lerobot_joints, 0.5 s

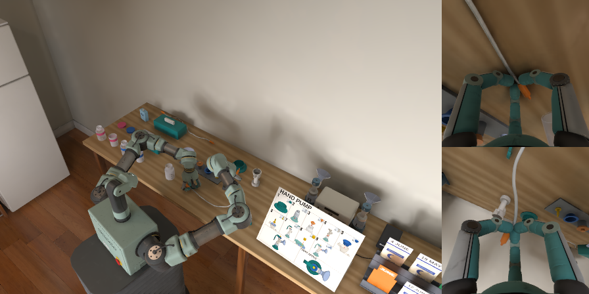R joints 109 27 -87 97 -136 103 124, 613 -96 180, 57 4 -82, -7 100 0, 0, tips 0 -13 132, 6 2 135, -5 2 134. L joints 104 29 -105 101 -109 96 -137, 494 123 1, 0 0 -100, -100 -5 0, 10, tips 0 15 134, 10 -6 133, -10 -7 134. Torso joints 246. Base. Camera -306 -902 1468, 53 52 -67, 71 -70 1
{"right_j1.pos": 108.7, "right_j2.pos": 27.1, "right_j3.pos": -86.6, "right_j4.pos": 97.0, "right_j5.pos": -136.5, "right_j6.pos": 103.1, "right_j7.pos": 124.3, "right_grip.pos": 0, "right_thumb_x.pos": 0.0, "right_thumb_y.pos": -13.2, "right_thumb_z.pos": 132.0, "right_index_x.pos": 5.7, "right_index_y.pos": 2.2, "right_index_z.pos": 134.6, "right_middle_x.pos": -4.5, "right_middle_y.pos": 1.6, "right_middle_z.pos": 134.3, "left_j1.pos": 103.7, "left_j2.pos": 29.2, "left_j3.pos": -104.8, "left_j4.pos": 101.3, "left_j5.pos": -109.1, "left_j6.pos": 95.9, "left_j7.pos": -136.7, "left_grip.pos": 7, "left_thumb_x.pos": 0.0, "left_thumb_y.pos": 15.0, "left_thumb_z.pos": 133.5, "left_index_x.pos": 9.9, "left_index_y.pos": -6.0, "left_index_z.pos": 132.7, "left_middle_x.pos": -10.1, "left_middle_y.pos": -6.6, "left_middle_z.pos": 133.9, "t1.pos": 246.4, "forward.pos": 0.0, "left.pos": 0.0, "turn_left.pos": 0.0}

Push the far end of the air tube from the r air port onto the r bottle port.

{"right_j1.pos": 108.6, "right_j2.pos": 27.1, "right_j3.pos": -86.6, "right_j4.pos": 97.0, "right_j5.pos": -136.5, "right_j6.pos": 103.1, "right_j7.pos": 124.3, "right_grip.pos": 4, "right_thumb_x.pos": 0.0, "right_thumb_y.pos": -0.6, "right_thumb_z.pos": 123.5, "right_index_x.pos": -13.1, "right_index_y.pos": -7.7, "right_index_z.pos": 116.3, "right_middle_x.pos": 14.4, "right_middle_y.pos": -8.7, "right_middle_z.pos": 115.7, "left_j1.pos": 103.6, "left_j2.pos": 29.2, "left_j3.pos": -104.8, "left_j4.pos": 101.3, "left_j5.pos": -109.1, "left_j6.pos": 95.9, "left_j7.pos": -136.7, "left_grip.pos": 0, "left_thumb_x.pos": 0.0, "left_thumb_y.pos": 16.1, "left_thumb_z.pos": 132.1, "left_index_x.pos": 2.5, "left_index_y.pos": -1.2, "left_index_z.pos": 132.9, "left_middle_x.pos": -2.0, "left_middle_y.pos": -1.4, "left_middle_z.pos": 132.3, "t1.pos": 246.3, "forward.pos": 0.0, "left.pos": -0.2, "turn_left.pos": 0.0}
